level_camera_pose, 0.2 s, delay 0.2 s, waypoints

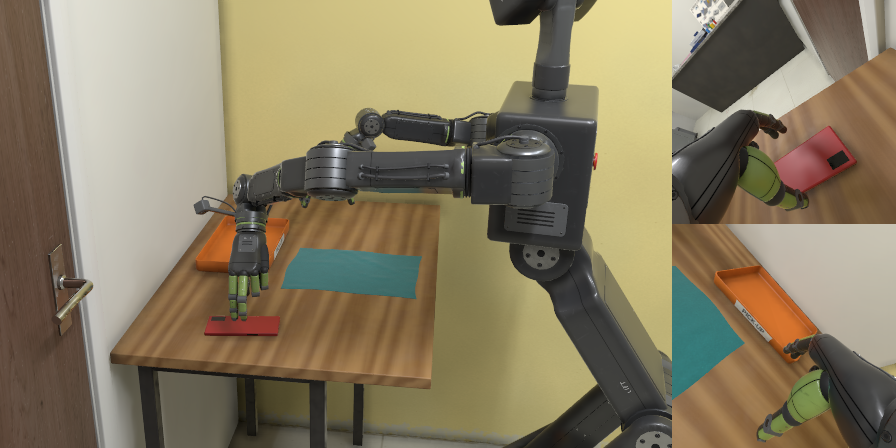R -17 729 1910, 0 100 -1, -99 -1 -14, 96, tips 15 -12 123, 23 106 124, 6 106 125, -10 40 67, -22 39 60. L -181 762 1436, 1 100 -1, 3 1 100, 87, tips 15 4 124, 24 -98 126, 6 -98 125, -10 -40 67, -21 -39 60. Base. Camera 821, 0 38 92, 100 0 0
R496682727500600499401499486096t500500500i500500500m500500500r500500500l500500500 L455691609501600499503501600087t500500500i500500500m500500500r500500500l500500500 B500500500

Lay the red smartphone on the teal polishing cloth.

Rr500500501 L454696609501600499502501600088t500501500i500499500r499500499
